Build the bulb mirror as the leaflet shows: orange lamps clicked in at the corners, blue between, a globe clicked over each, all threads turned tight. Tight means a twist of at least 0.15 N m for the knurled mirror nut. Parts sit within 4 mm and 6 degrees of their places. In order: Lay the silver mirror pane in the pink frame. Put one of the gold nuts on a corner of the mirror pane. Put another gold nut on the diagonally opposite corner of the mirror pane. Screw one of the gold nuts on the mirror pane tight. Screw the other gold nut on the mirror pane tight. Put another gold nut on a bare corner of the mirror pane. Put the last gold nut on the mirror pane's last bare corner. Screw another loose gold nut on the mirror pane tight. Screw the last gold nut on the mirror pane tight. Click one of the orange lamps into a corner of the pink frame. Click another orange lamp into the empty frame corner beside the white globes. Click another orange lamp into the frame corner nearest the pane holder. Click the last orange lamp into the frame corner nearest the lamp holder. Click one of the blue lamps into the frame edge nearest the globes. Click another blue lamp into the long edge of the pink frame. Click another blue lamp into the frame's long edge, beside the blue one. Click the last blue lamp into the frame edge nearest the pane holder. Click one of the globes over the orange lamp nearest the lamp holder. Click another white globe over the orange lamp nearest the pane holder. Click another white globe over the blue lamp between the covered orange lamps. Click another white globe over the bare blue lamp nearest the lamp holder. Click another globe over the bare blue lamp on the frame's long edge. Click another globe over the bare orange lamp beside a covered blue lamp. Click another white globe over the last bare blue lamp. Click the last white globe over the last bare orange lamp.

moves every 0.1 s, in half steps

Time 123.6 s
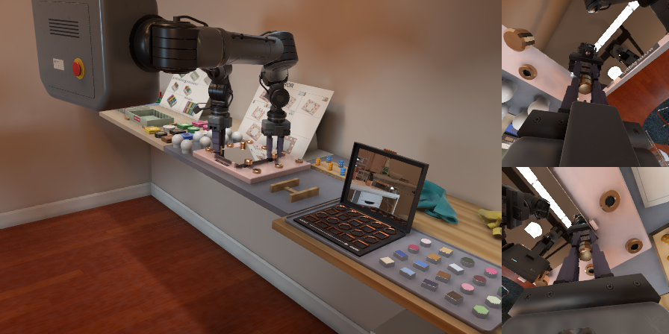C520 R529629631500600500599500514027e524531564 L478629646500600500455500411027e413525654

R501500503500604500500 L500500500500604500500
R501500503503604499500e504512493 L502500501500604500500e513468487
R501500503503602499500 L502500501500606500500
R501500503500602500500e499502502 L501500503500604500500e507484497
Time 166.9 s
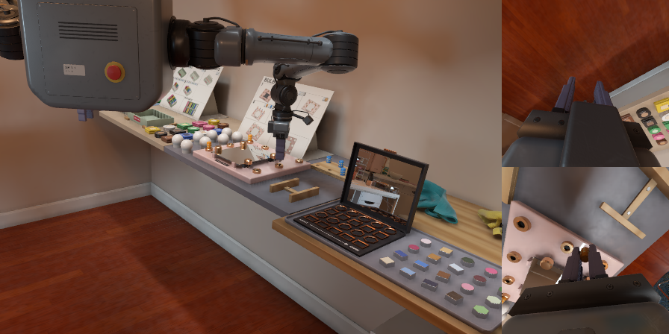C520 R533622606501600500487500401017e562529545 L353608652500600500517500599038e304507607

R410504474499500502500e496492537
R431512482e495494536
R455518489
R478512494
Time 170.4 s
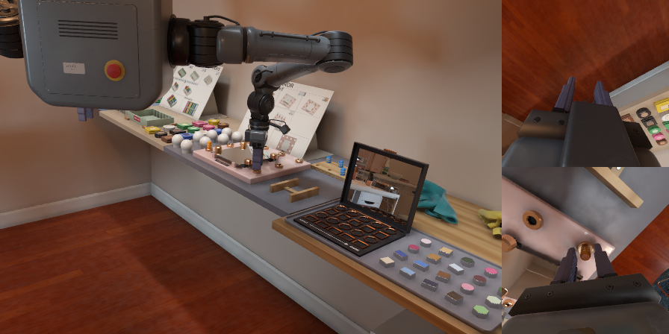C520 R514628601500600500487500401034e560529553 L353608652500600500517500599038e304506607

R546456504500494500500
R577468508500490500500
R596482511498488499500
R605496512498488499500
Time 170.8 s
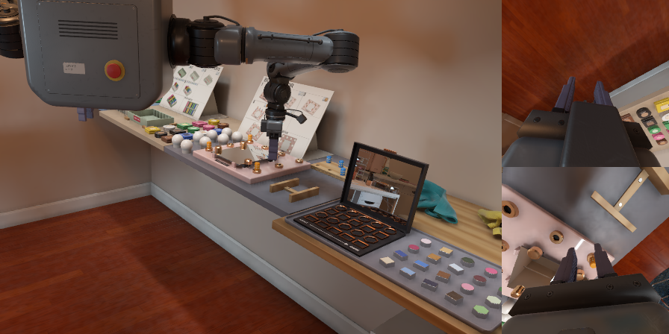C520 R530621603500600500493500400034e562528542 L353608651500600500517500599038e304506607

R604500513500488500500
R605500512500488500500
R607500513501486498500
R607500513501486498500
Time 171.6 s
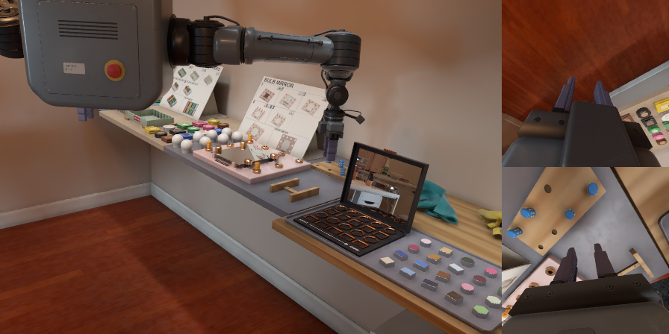C520 R577621608499600500513500401034e562528541 L353608652500600500517500599038e304506607

R604500513501486498500
R604502513499486497500e492494560 Le500502500
R605510512498488499500e486494582
R598516515501488498500e477502593
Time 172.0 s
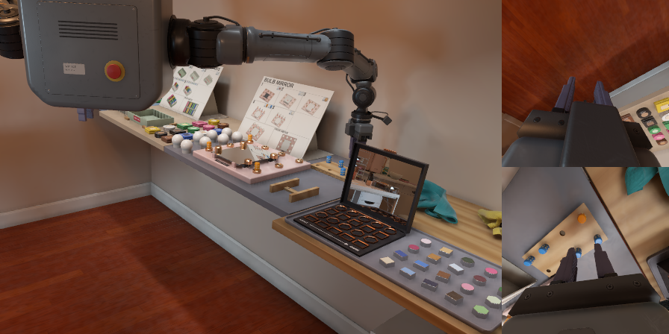C520 R601622610499600500523500403034e560527555 L353608652500600500517500599038e304507607

R569528509501490498500e474518578
R536540505501492498500
R513528501
R503510499
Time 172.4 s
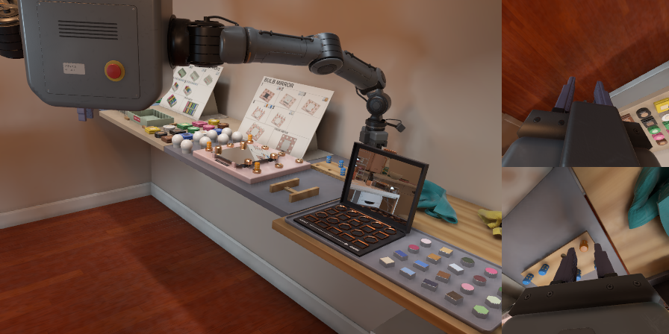C520 R611628611499600500528501404034e556532567 L353608652500600500517500599038e304506607

hold
hold
R498522503
R496540507498500499500
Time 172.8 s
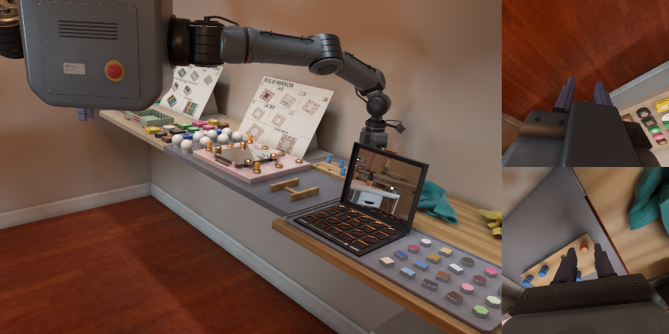C520 R611630612500600500528500404034e556533568 L353608652500600500517500599038e304506607

R495540504
R499530502
R503516499
hold
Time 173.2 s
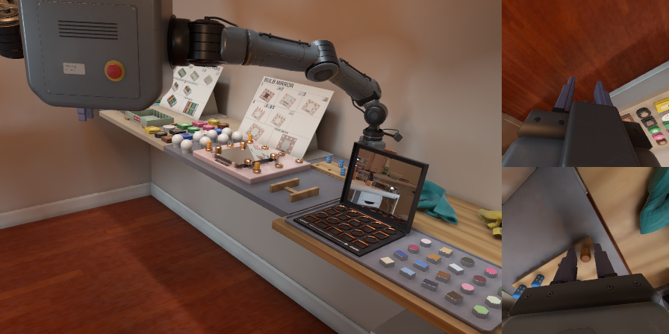C520 R611637612500600500528500404034e554537571 L353608651500600500517500599038e304506607

hold
R500500500500500500466
hold
hold
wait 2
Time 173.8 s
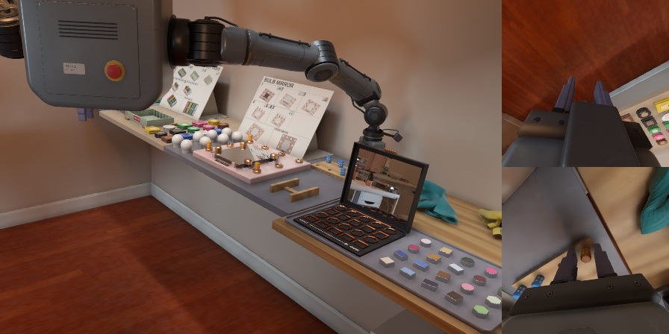C520 R610637612500600500528500404027e554537571 L353608652500600500517500599038e304506607

hold
hold
hold
R500496500
R497474501
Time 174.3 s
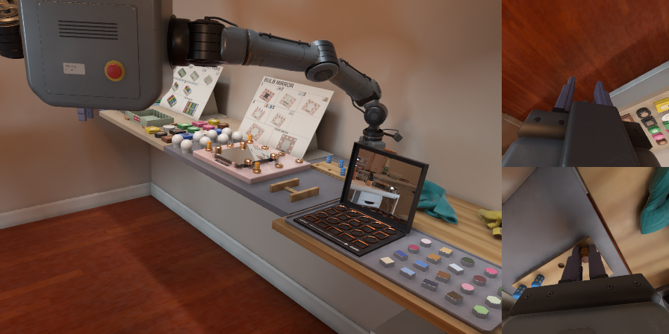C520 R610636612500600500528500404017e554537571 L353608652500600500517500599038e304506607

R489454503
R463448515
R432456524
R411472533
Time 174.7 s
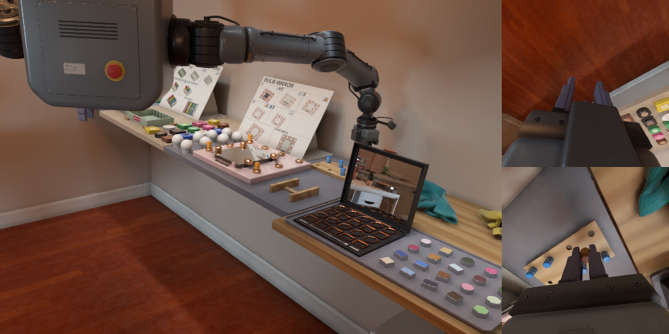C520 R602626615501600500528500404017e558529562 L353608652500600500517500599038e304506607

R404488536
R401494537
R401494537
R403492538
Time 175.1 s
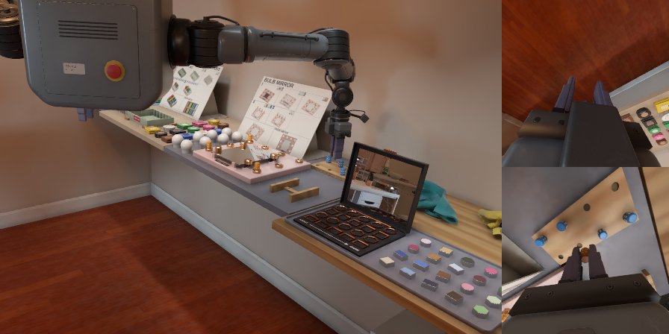C520 R580624624501600500528500404017e559527559 L353608652500600500517500599038e304506607

R402494535e495492516
R402496535e490490524
R407500535
R428510527
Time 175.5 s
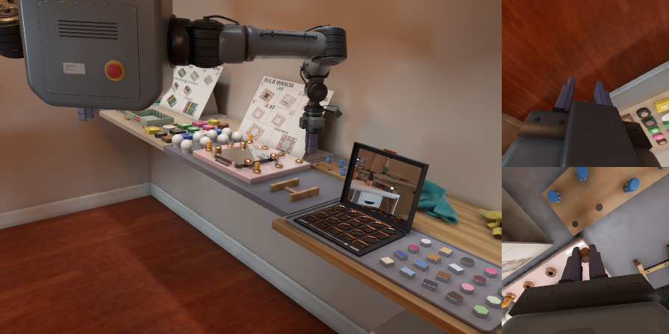C520 R559623632501600500528500404017e557526564 L353608652500600500517500599038e304506607

R453518516
R477512507
hold
R502500501
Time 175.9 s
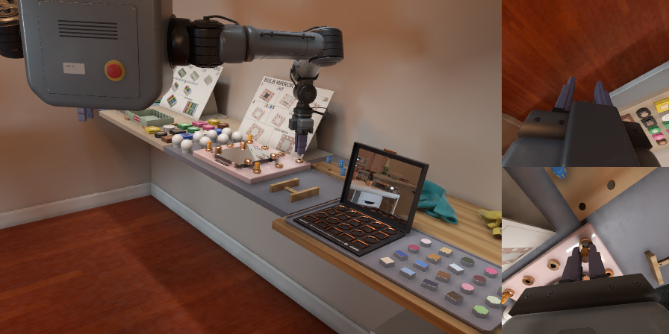C520 R553625634500600500528500404017e556527568 L353608652500600500517500599038e304506607

hold
hold
hold
R501518498
R499536497
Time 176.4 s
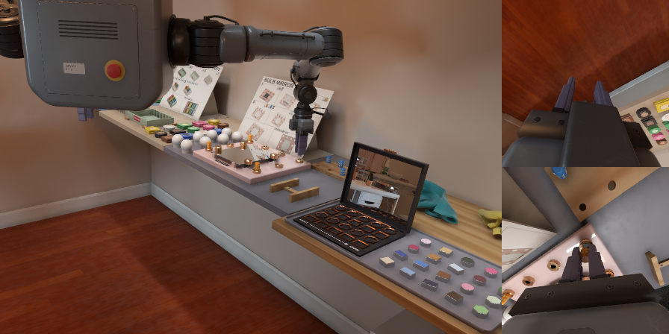C520 R553627634500600500528500404017e556527568 L353608652500600500517500599038e304506607

R498540499
R500532500
R500522500
hold
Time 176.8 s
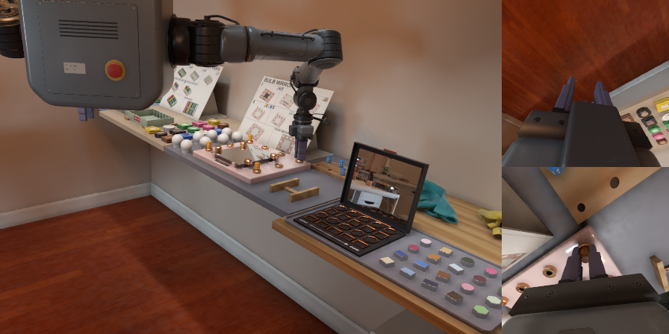C520 R553631634500600499528499404017e556529569 L353608652500600500517500599038e304506607

R498510499
R498500499
R500496500
hold
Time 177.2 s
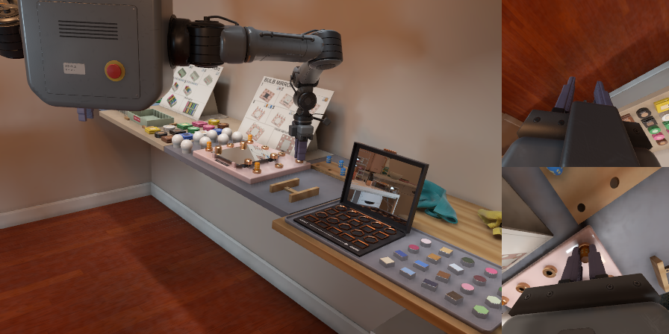C520 R553631634500600500528500404017e556529568 L353608652500600500517500599038e304506607

hold
hold
R499496502500500500513
hold
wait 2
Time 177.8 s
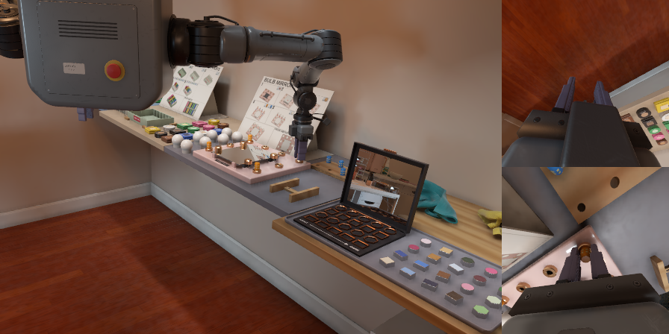C520 R553631634500600500528500404022e556529569 L353608651500600500517500599038e304506607

hold
hold
R501490498
R501468498
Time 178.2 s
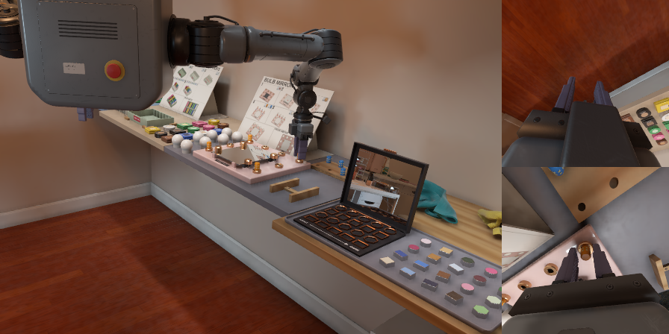C520 R553629634500600500528500404030e556528568 L353608652500600500517500599038e304506607

R516454500500500500504
R544450501
R566460502
R582482503e497488505
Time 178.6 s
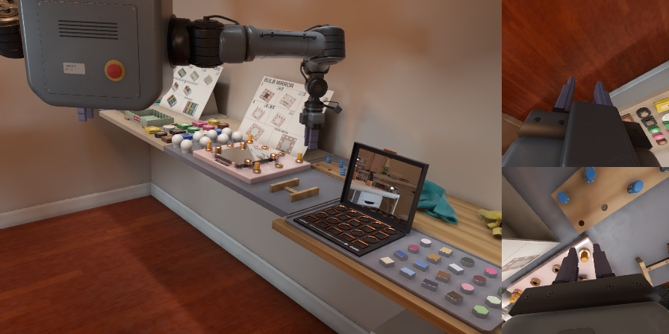C520 R564619634500600500528500404032e557526566 L353608652500600500517500599038e304506607

R591498503
R593500504
R591508503
R587522503
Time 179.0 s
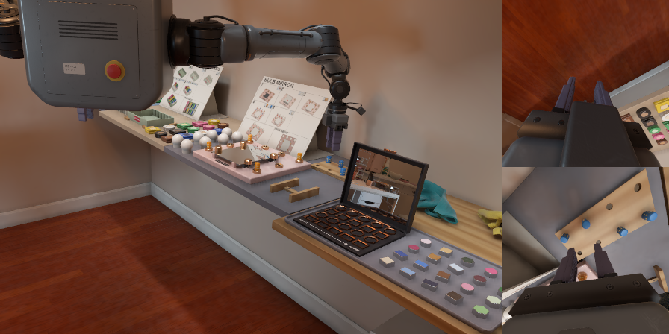C520 R584621635499600500528500404034e555526571 L353608652500600500517500599038e304506607

R568534503
R537540501
R514534499
R504516500
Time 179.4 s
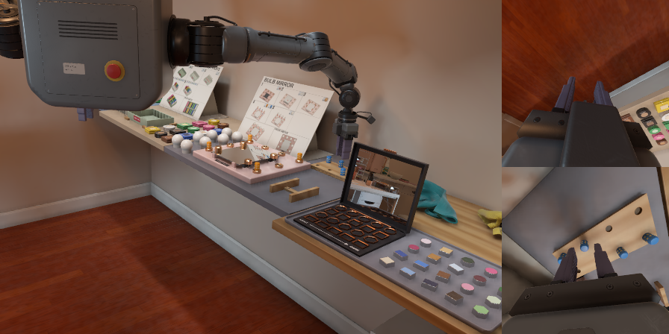C520 R592628635500600500528500404034e550531579 L353608652500600500517500599038e304506607

R502504501
hold
hold
R497520501
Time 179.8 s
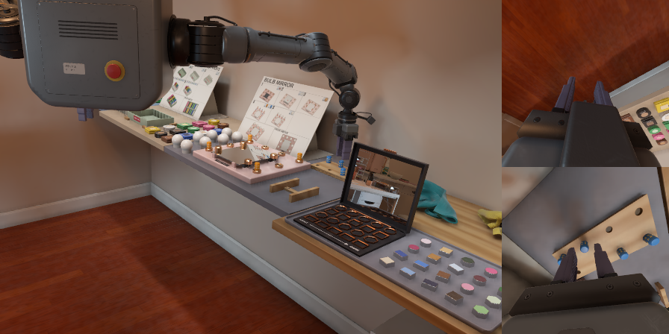C520 R592628635500600500528500404034e550532580 L353608652500600500517500599038e304506607

R498540503
R496542502
R499530502
R502514501
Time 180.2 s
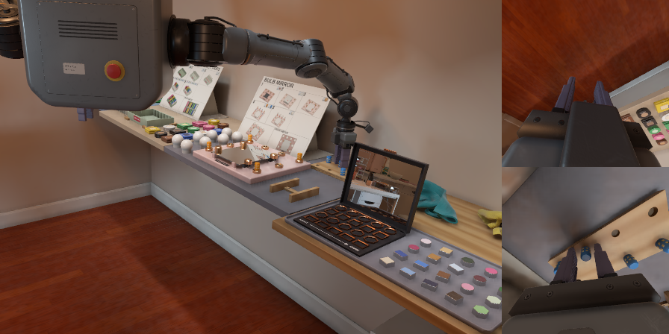C520 R591636635500600500528500404034e548537582 L353608652500600500517500599038e304506607

hold
R500500500
R500500500501500498466
hold
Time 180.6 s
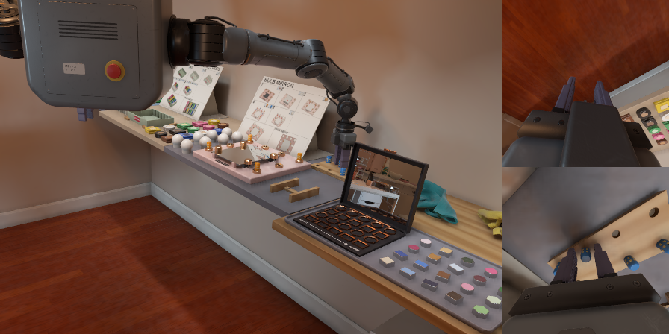C520 R592637635501600500528500404034e548537582 L353608652500600500517500599038e304506607

R500500500500500500500
hold
hold
R501500498
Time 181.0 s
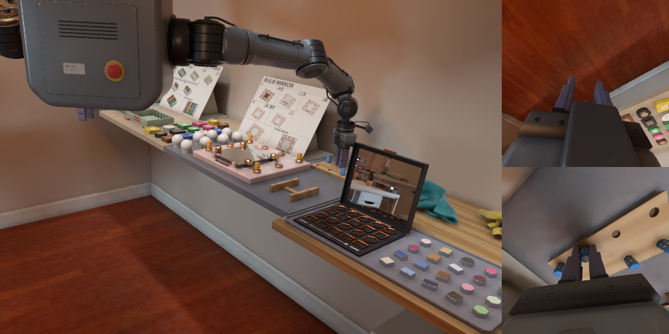C520 R591637635500600500528500404017e548537582 L353608652500600500517500599038e304506607

hold
hold
R500496500
R500474500
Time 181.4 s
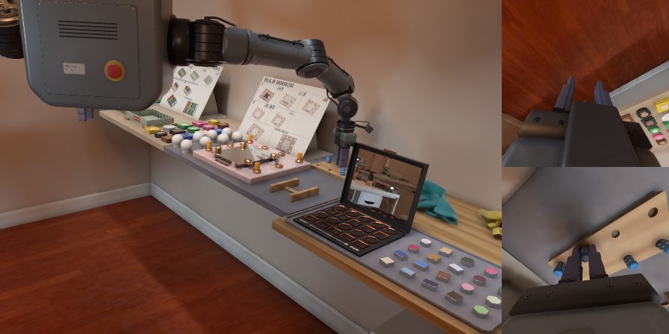C520 R591636635500600500528500404017e548537582 L353608652500600500517500599038e304506607

R500448500
R500424500
R495410501
R471418510
